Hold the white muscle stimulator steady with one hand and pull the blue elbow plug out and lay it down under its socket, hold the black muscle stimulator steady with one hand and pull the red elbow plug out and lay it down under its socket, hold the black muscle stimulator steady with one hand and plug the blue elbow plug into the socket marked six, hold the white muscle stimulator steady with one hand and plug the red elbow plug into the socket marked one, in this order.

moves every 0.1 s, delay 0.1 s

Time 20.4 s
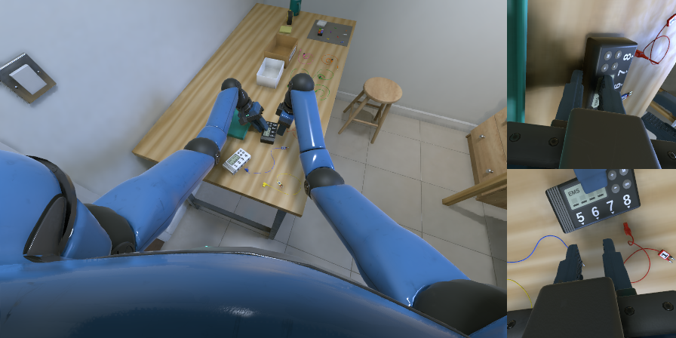C561 R532661383486599507543499590028e551620305 L517672397556582487580443480022e468617327

R471504462499515500500
R474503467499513500500
R479503474499510500500
R484503481499506500500
R489503488499504501500
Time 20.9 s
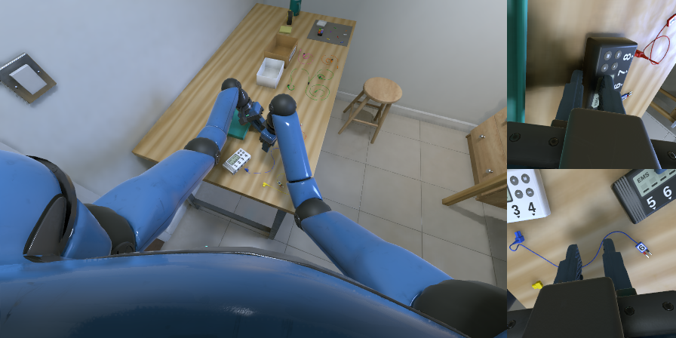C561 R518661364488599511563499578028e546634289 L517672397556582487580443480022e468617328

R493502494
R497502498
hold
hold
hold
R497501499
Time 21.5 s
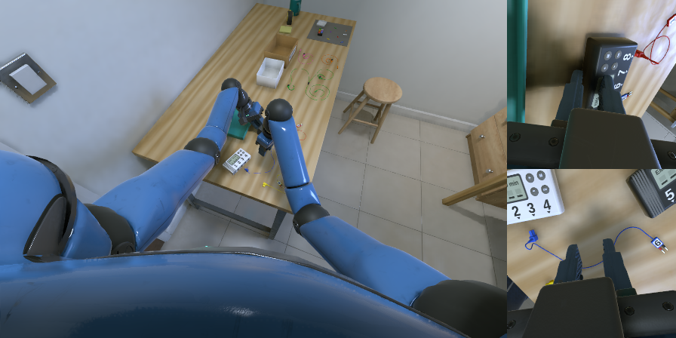C561 R516661361488599511565500576028e545636285 L517672397556582487580443480022e468617327

R493502494
R487502487
R482502481501501500500
R479503478502501500500
R479504477
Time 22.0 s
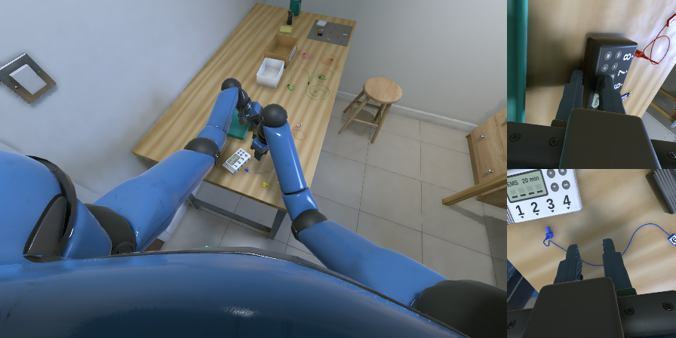C561 R510661354488599512566499576028e543639281 L517672397556582487580443480022e468617327

R481508480
R484513485498500499500
R490518492496500498500
R495522499496500498500
R498521503497500499500
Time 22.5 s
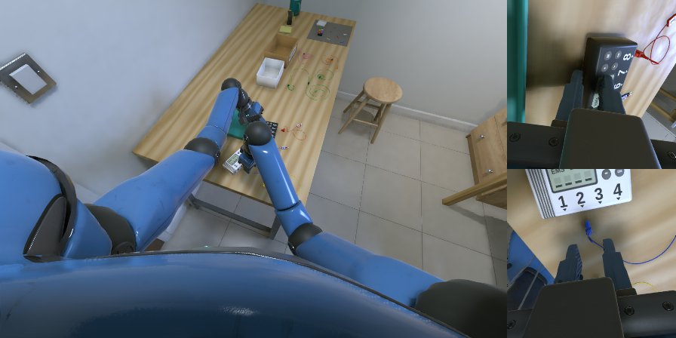C561 R501667344490599511566499575028e541642274 L517672397555582487580443480022e468617328

R499517504
R499514503
R499511503
R499508503
R499505503
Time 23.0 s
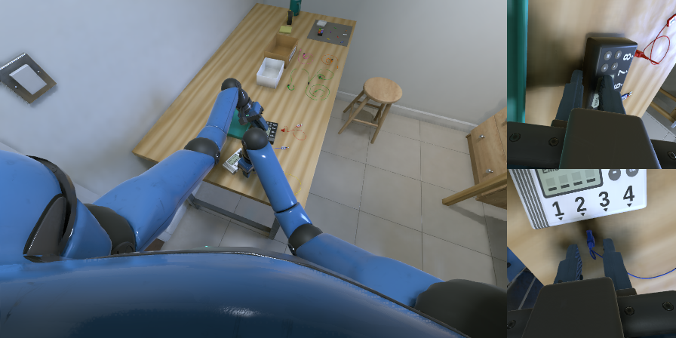C561 R500675344491599508566500575028e541642273 L517672397556582487580443480022e468617327

hold
hold
hold
R500501502500500500472
hold
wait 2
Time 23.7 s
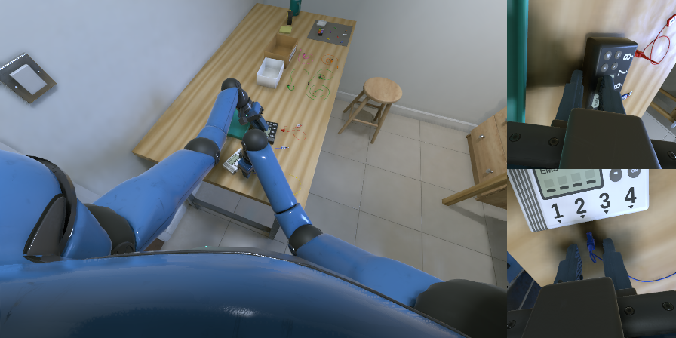C561 R500676344491599509566500575028e541642272 L517672397556582487580443480022e468617327

hold
hold
R501498502
R501493501
R503486502500499500500 L498515499
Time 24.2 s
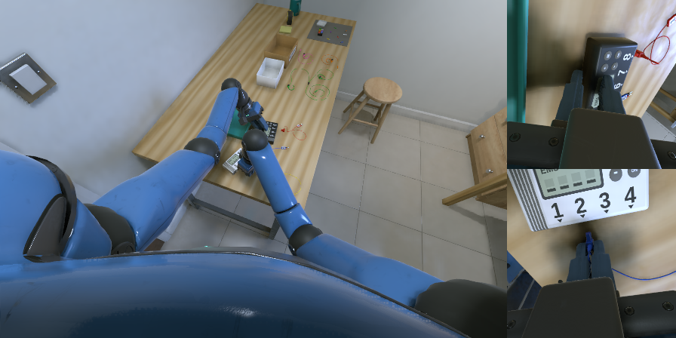C561 R500675344491599509566500575007e541642272 L517672397556582487580443480022e468617327

R507478504500497500500 L499515499
R514478513500495500500 L500515499
R522488524499493500500
R528496534499491500500
R532500539500488500500
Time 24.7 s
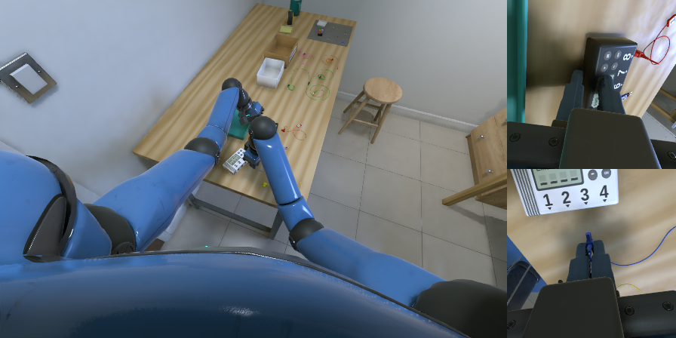C561 R507666349490599508560500580007e542640278 L517672397555582487580443480021e469617328

R533501541500487500500
R533501540500488501500
R531501538501488501500
R529502536501489500500
R527502534500491500500
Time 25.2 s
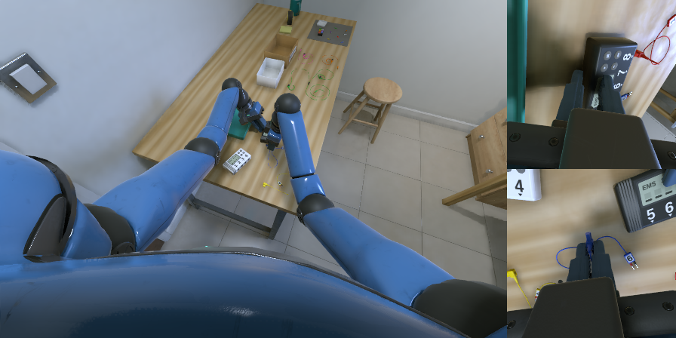C561 R524665369487599505539500592007e548632293 L517672397555582487580443480021e469617327

R525502531500492500500
R523502528501493500500
R520504526501495500500
R514509522500497500500 L500515499
R508515516
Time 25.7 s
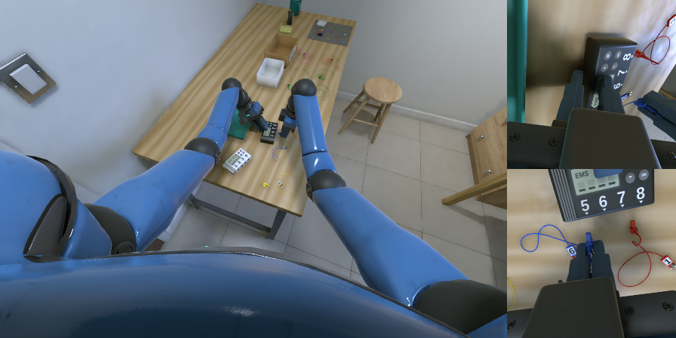C561 R538666385486599504525500597007e554621305 L517672397555582487580443480021e469617327

R502519511
R498519506
R494514504
R492510504
R493506504
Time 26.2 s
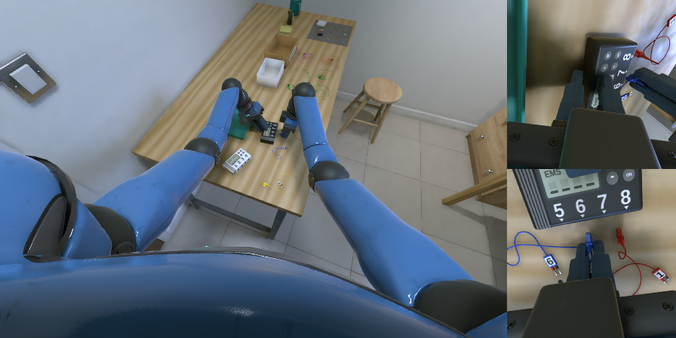C561 R538674389486599504525500597007e554616308 L517672397555582487580443480021e469617327

R495503503
R498502503
hold
hold
hold
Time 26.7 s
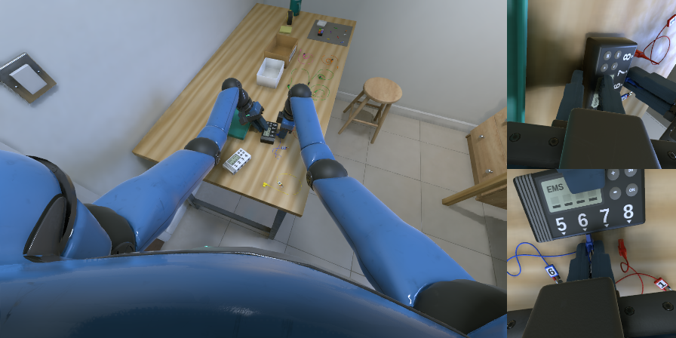C561 R536675390486599504525500597007e553615309 L517672397555582487580443480021e469617327

R499502502 L500517499
R498502502 L500518499
R498502503
R497503504
R496503504
R495502504
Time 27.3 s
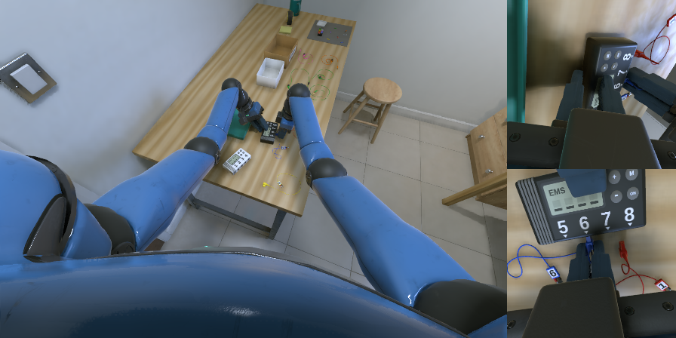C561 R535675390486599504525500597007e552615310 L517672398555582487580443480021e469616328

R495502504500499501500
hold
L501518499
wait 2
R494503504
R492503505 L500518499
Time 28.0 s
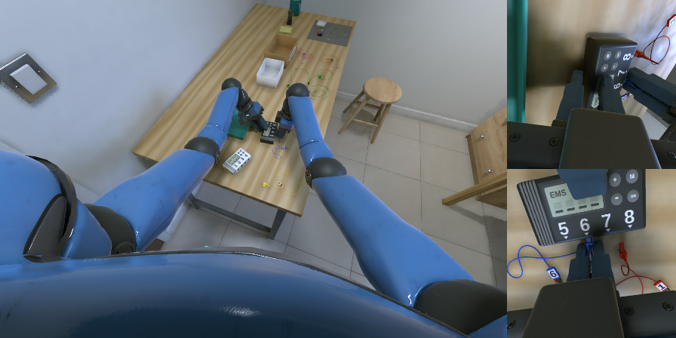C561 R534675391486599504524500597007e552614310 L517672398555582487580443480021e469616328

R491503505
R490503505
R491503505
R491503504
R492503504
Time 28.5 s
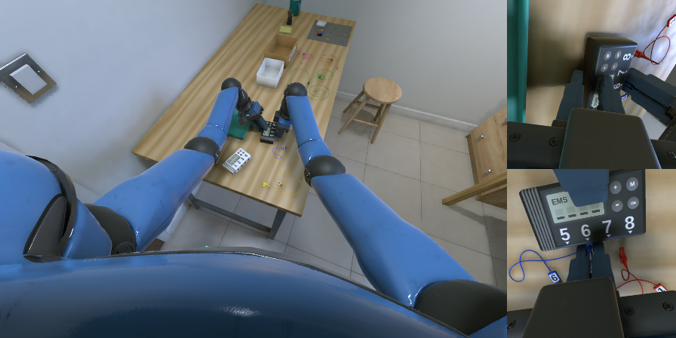C561 R533675391487599504524500597007e551613311 L516672398555582487580443480021e468616328

hold
L502518498
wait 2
R497502503
R500502502500500502512
R501501502 L501518498
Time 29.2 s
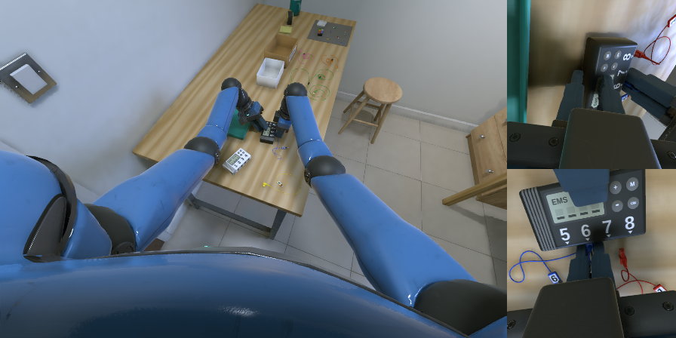C561 R533675391486599504524500597007e551613310 L517672398555582487580443479021e469616328

R500501502
R501501502
hold
hold
L502517498
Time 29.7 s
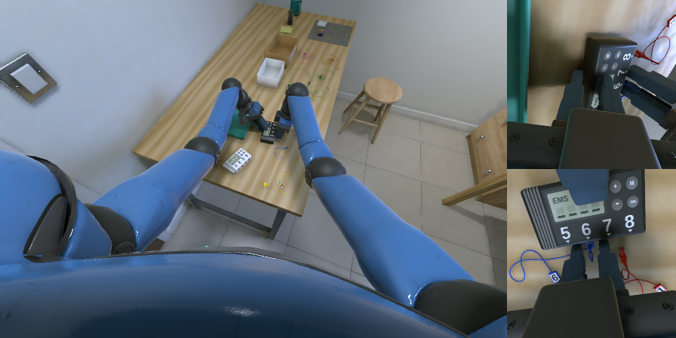C561 R533674391485599504524500597019e552614310 L517672398555582487580443479021e469616328

R501498502 L503508498
R501491502500500499509 L503499497
R502481501499500497500 L502494498
R503473498498499495500 L500489500500500501503
R500475493498499493500 L497480500500501500500
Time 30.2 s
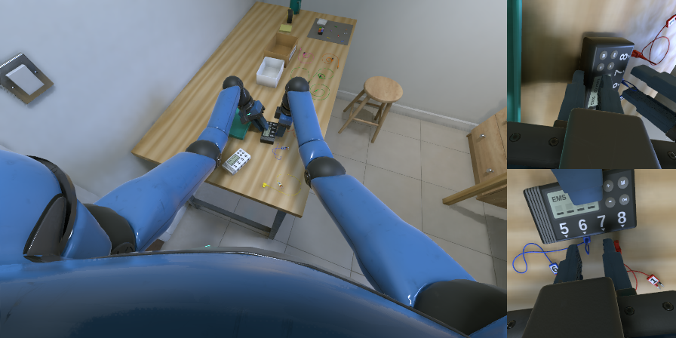C561 R534668390488599503524500597028e551614308 L517670395553584487581445480019e469618324

R497482488498500491500 L494475498500502500500
R497491489498500493500 L488480490501505501500
R497498492499500496500 L480488481501507502500
L473497472500509502500
L469502466501511501500
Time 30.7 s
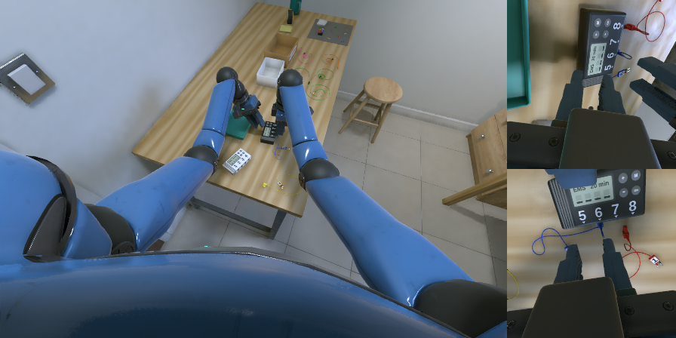C561 R533662385500600500524500597028e547615307 L510661390550585484581447473022e467621323

L471504467505509500500
R499500499 L474503471509505499500
L480503477509502499500
L485502483507501499500
L490502489505500499500
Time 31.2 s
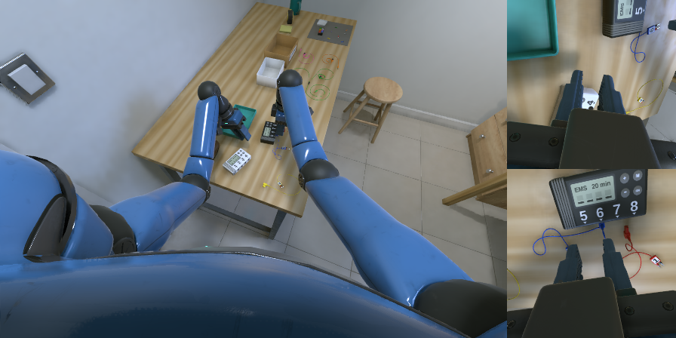C561 R533662385500600500524500597028e547615307 L497662375549587490577452458022e460636307

L494502494503500499500
L497501497
hold
hold
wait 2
R500499499
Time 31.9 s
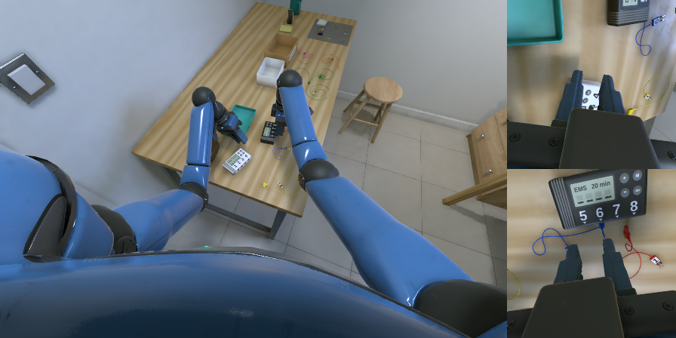C561 R533662385500600500524500597028e547615307 L494663373550586493576453456022e458639302

R500498498
hold
hold
hold
R503500503
R507500507501500499500
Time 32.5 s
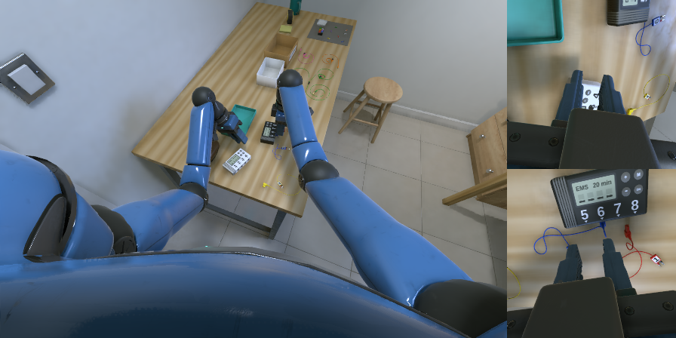C561 R533661385500600500524500597028e547615307 L494663373550586493576453456022e458639302

R512500514503500499500
R516502519504500499500
R517507519504500499500
R514512517504499499500
R508517511503500499500
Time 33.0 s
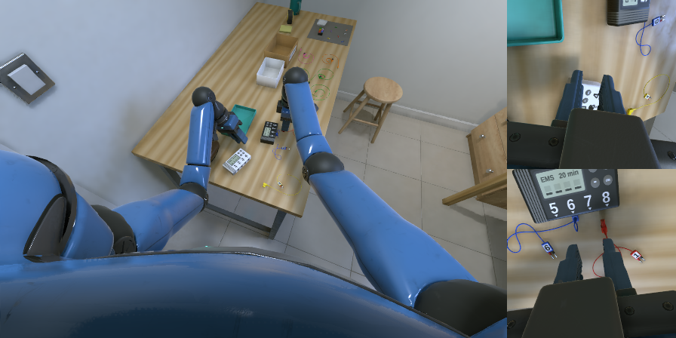C561 R539663393501600505524495597028e550611311 L494663373550586493576453456022e458639302

R503518505502500499500
R501518502
R500515501501500500500
R500512501
R500509500
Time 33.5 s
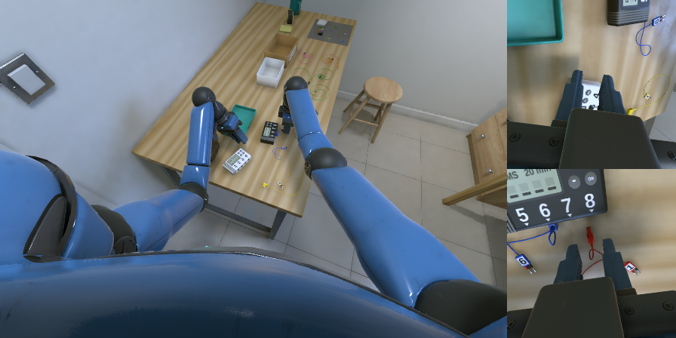C561 R542672396502600508523492597028e551609312 L494663373550586493576453456022e458639302

R500505501
R500503501
R500501500
hold
hold
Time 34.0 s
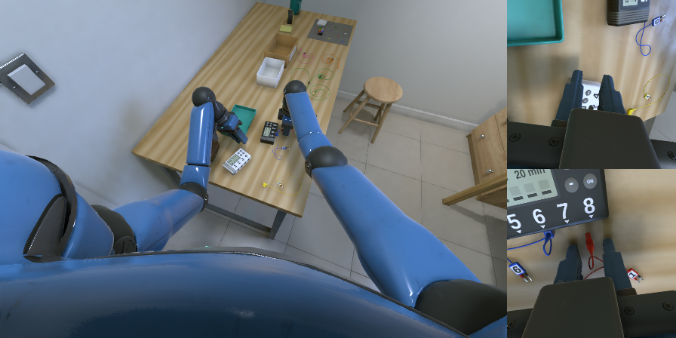C561 R542676396502600508523491597028e550608313 L494663373550586493576453456022e458639302

hold
R500500500500500500472
hold
hold
hold
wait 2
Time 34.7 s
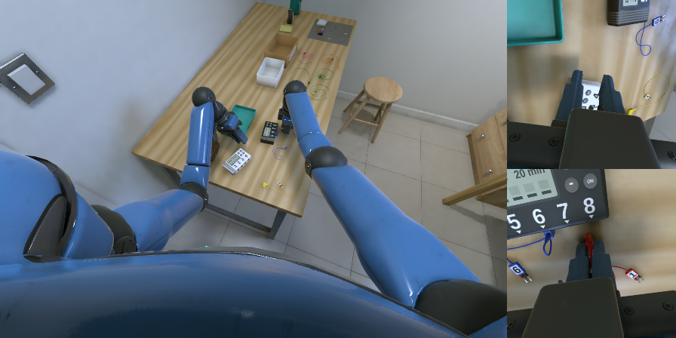C561 R542676396502600508523491597007e550608313 L494663373550586493576453456022e458639302

hold
hold
R500498499 L500498500
R500493499e500495499 L500493500e500495499
R500486500e500486500 L500486500e500487499
R500479500e500481500 L500480500e500482499
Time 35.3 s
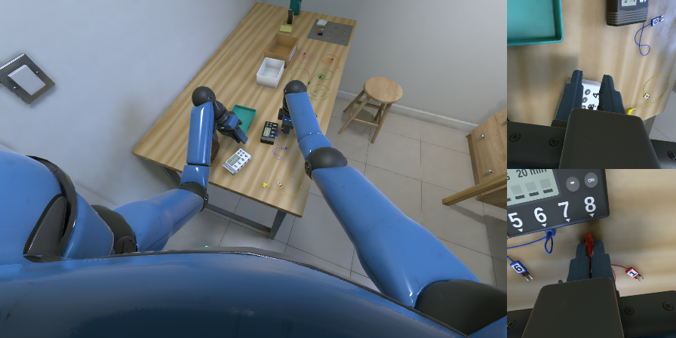C561 R542675396502600508523491597007e550608312 L494662373550586493576453456022e458639302

R500475499e500482499 L500475499e500480500
R500475499e500481499 L500475499e500480500
R500479500e500480500 L500479500e500480499
R500481500e500480500 L500481500e500481499
R500481500e500481500 L500481500e500481499
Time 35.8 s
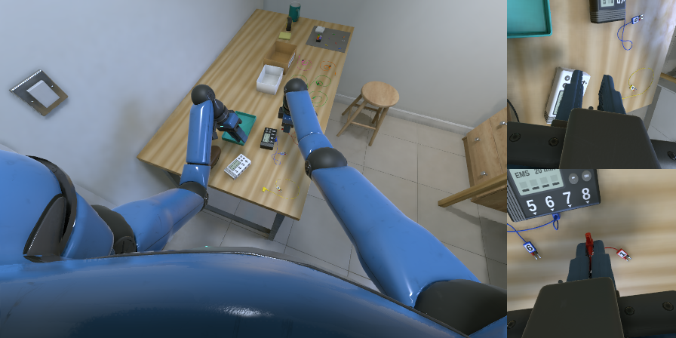C561 R542673396502600508523491597007e550608312 L494660373550586494576453456022e458639302

R500481500e500481500 L500481500e500481499
R500481499e500481500 L500481500e500481499
R500480499e500481500 L500480500e500481499
R500481500e500481500 L500481500e500481499
R500482500e500481500 L500482500e500482498
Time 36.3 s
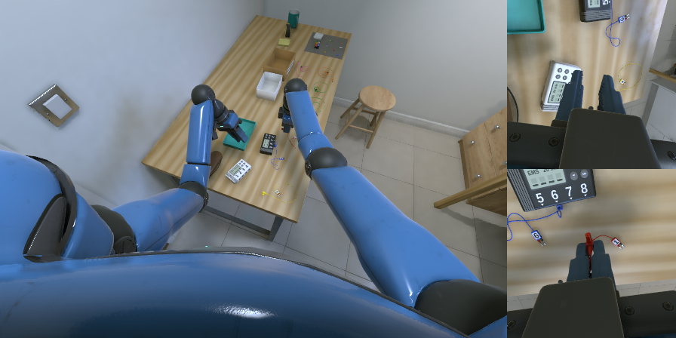C561 R542674396502600508523491597007e550609312 L494660373550586493576453456022e458639302

R500482500e500481500 L500482500e500482498
R500486500e500480500 L500486499e500483497
R500492500e500485500 L500492499e500488497
hold
hold
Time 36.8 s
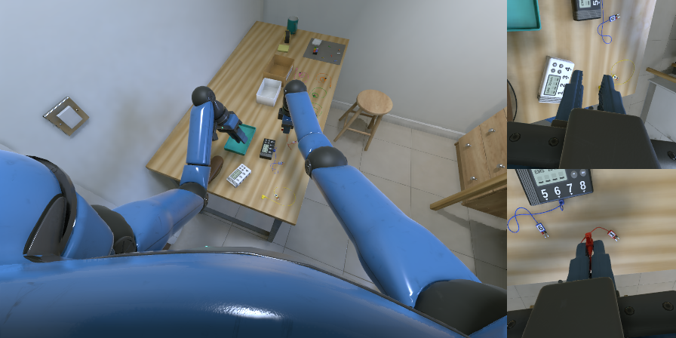C561 R542675396502600508523491597007e550608313 L494662373550586493576453456022e458639302

hold
hold
R499499499 L500500500
R497500496 L498504498
R493502491 L495509494500501500500
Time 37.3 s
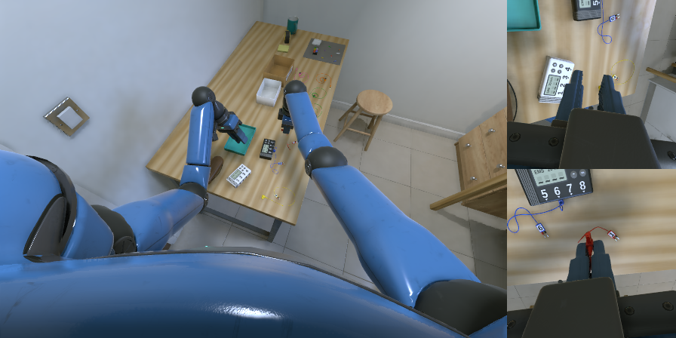C561 R542675396502600508523491597007e550608312 L494663373550586493576453456022e458639302

R487506482500502500500 L491518489499503501500
R482509474499504501500 L486527485498506502500
R475512466499506501500 L482536481497509504500
R470514460499509501500 L480541478496510505500
R468516456498511501500 L480539478496510504500
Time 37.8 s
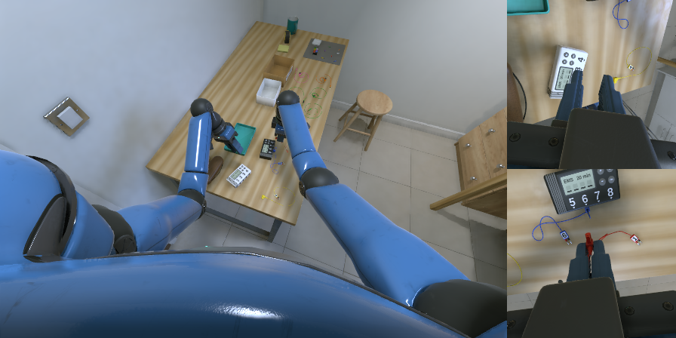C561 R533679385502600508529492595007e547622302 L488675366546588486574454451022e456642296

R468516456497512501500 L482533480496510504500
R467517456497512501500 L486527484496508504500
R467517456498512502500 L490521488496506503500
R468516457498512502500 L493514492497504502500
R470514459498511501500 L495507495498502501500
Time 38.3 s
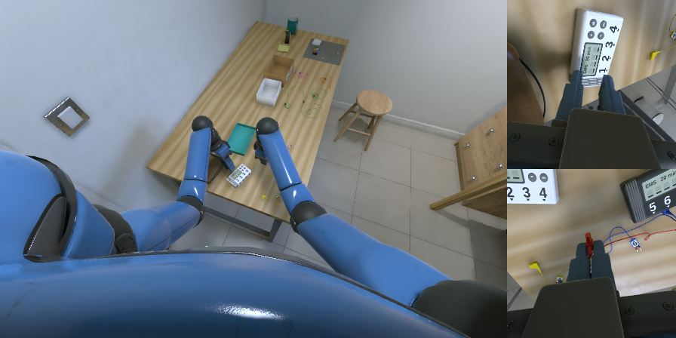C561 R515688360501600504550496587007e542636283 L479693356537589472568454443022e455644293

R473513463498509501500 L498503498
R477511468498507501500
R482509475498505501500
R486507481499504501500
R491505488
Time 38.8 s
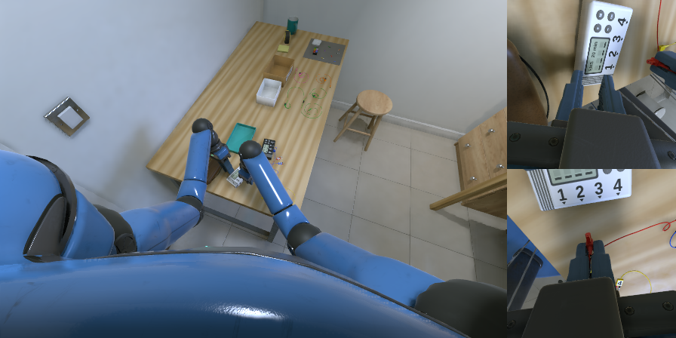C561 R501695342500600501563499578007e540642271 L478695355536588470567453442022e455644293

R494502493500501500500
R497501496
hold
hold
hold
hold
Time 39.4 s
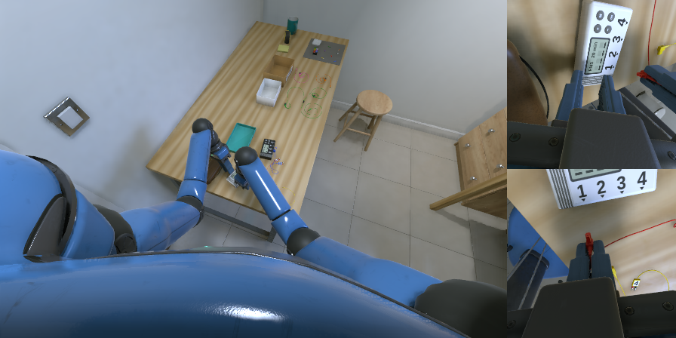C561 R498697338500600501565500576007e540643269 L478695355536588470567453442022e455644293

R500504501 L501504499
R499509501 L502509498
R499513502 L503514498
R499516502 L504516498499500500500
R498515503 L504514498
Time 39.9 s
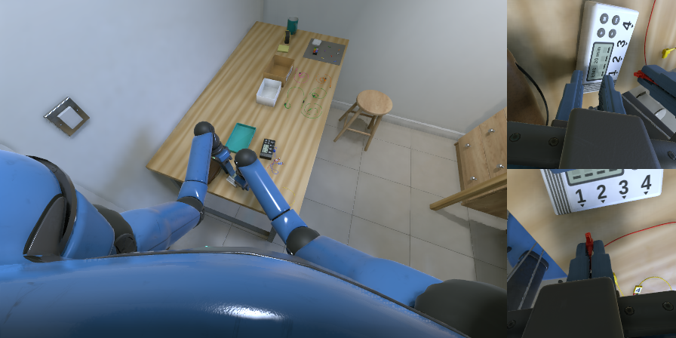C561 R498702338500600500565500576007e540643270 L479700355536588470567453442022e455644293

R497511504 L502511498
R496506504 L500510499
R495503504 L499510500
R496502503 L499511501
R497501503 L499515501
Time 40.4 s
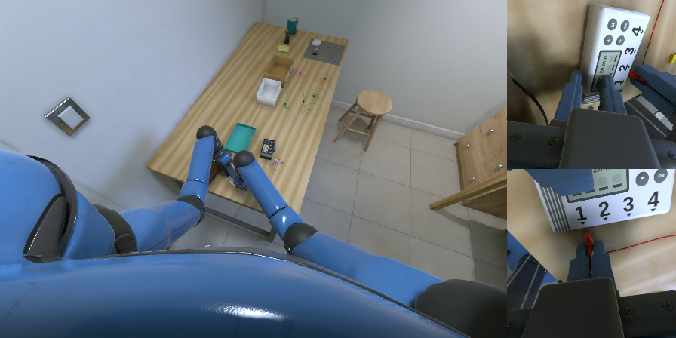C561 R496706341500600501565500576007e538641273 L480704355536588469566452443024e456644294

L499515501
L499515500501500502507
hold
hold
hold
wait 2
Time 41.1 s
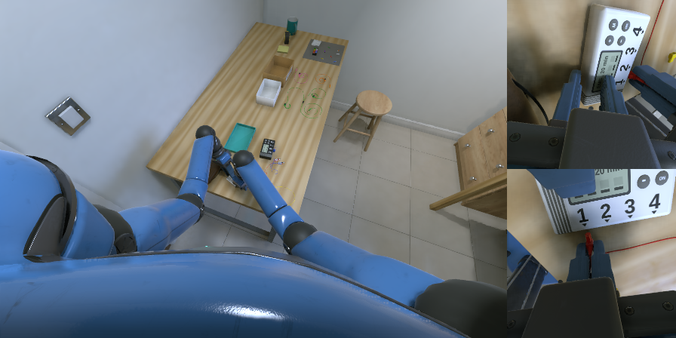C561 R495706342500600501565499576007e537641274 L479704356538587468566451443026e455643296

hold
hold
hold
R499502504
R499502505
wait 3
R497502504
R495502505
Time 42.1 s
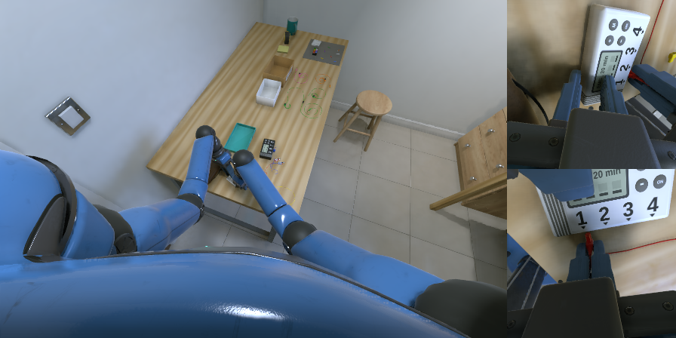C561 R495706342500600501565499576007e537640275 L479704356538587468566451443025e455643296

R496501505
R497501504 L499515500
R497501504
R497501505
R497501506
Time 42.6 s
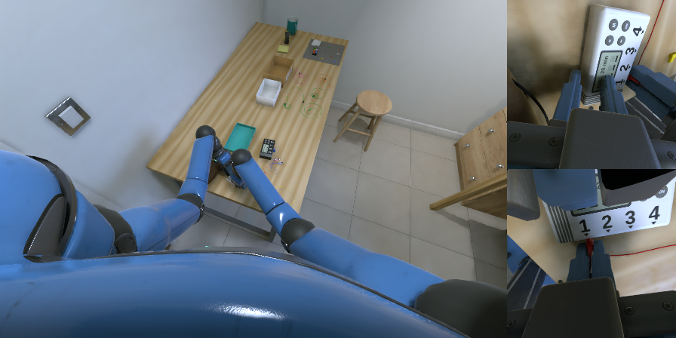C561 R494707343500600501565499576007e535639276 L479704356538587468566451443025e455643296

R496501506
R496501506
hold
hold
R495501507
R494501508
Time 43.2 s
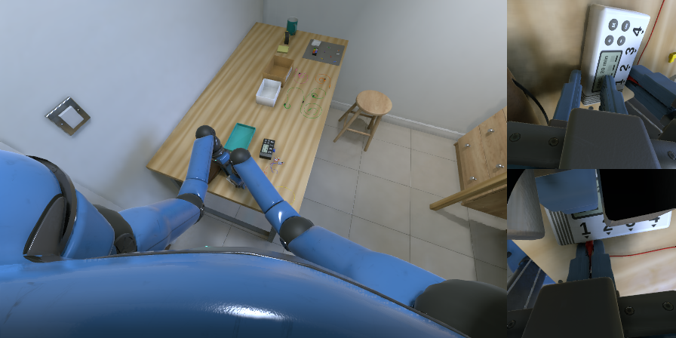C561 R493707344500600500565500576007e534639277 L479704356537587468566451443025e455643296

R493501509
R492501509
R492501508
R494501507
hold
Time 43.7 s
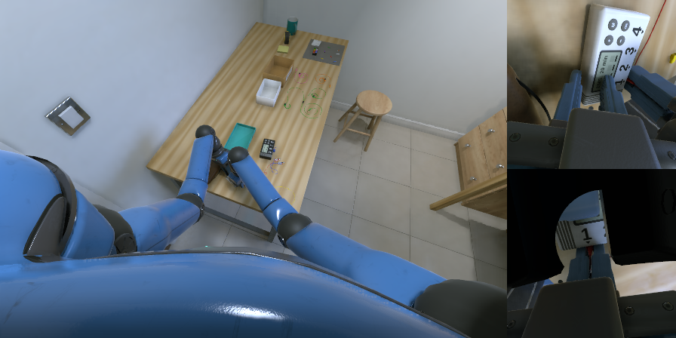C561 R491707345501600500565499576007e533637279 L479704356537587469566452443025e455643296

R494501507
hold
R494501507501500502500
R495501506
R497501504
R500501503501500501512
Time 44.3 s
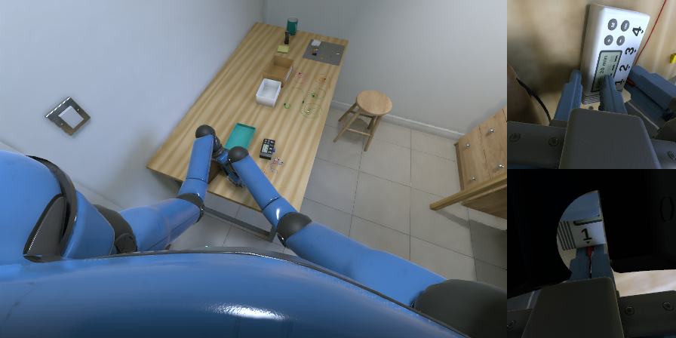C561 R491707345501600500565500576007e533637280 L479704356537588469566452443024e455643296

R500501502
hold
R500501502500500501500
R500501502
hold
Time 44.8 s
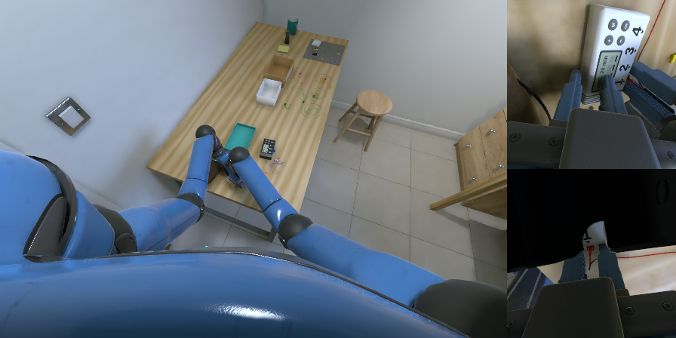C561 R492706345500600501565500576019e534638278 L479704356537587469566451443025e455643296

L501514498
R500497502 L502507497
R501491501500500500531 L502500496
R502480500 L502495497
R503471497 L500490499
R508468492 L498480501
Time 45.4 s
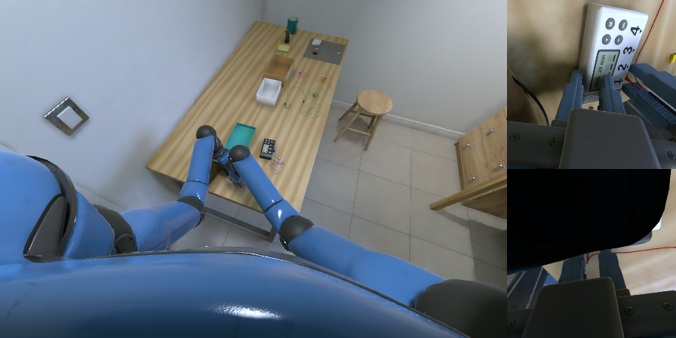C561 R492702344499600501565500576027e535638275 L480703354536588469567453442022e456644292

R512471488 L496473503501499500500
R513477488 L492471508505498499500
R512484490 L488473513509496499500
R509490493 L488479513509496499500
R506495495 L489485511506498500500
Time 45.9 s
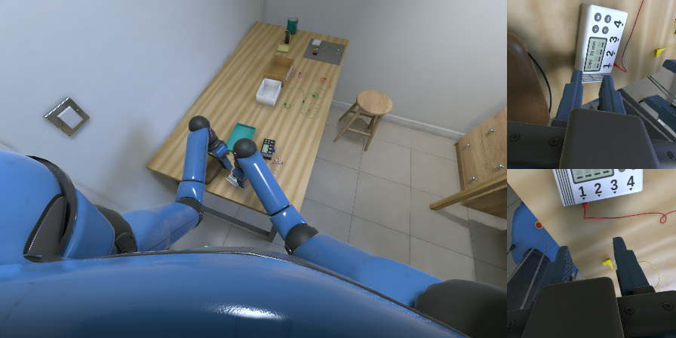C561 R498687339499600501565500576050e539642271 L476690358537590478569457441022e454645291

L492491508504499500500
L496495505502499500500
R500500500 L498498502501499500500
hold
hold
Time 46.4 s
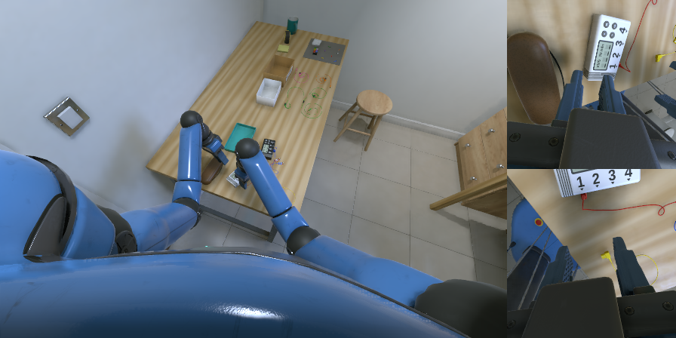C561 R499686338500600501565500576050e540643270 L473685362538591486570461440022e453645291

hold
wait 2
R500500498
R501499497
hold
hold
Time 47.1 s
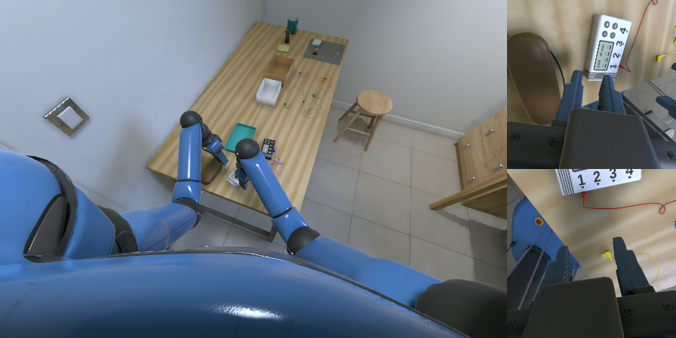C561 R500685337500600501565500576050e540643269 L473685362538591486570461440022e453645291

hold
hold
hold
hold
hold
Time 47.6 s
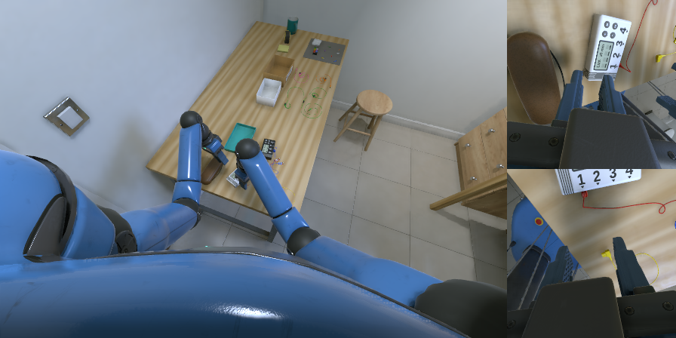C561 R500685337500600501565500576050e540643269 L473685362538591486570461441022e453645291

hold
hold
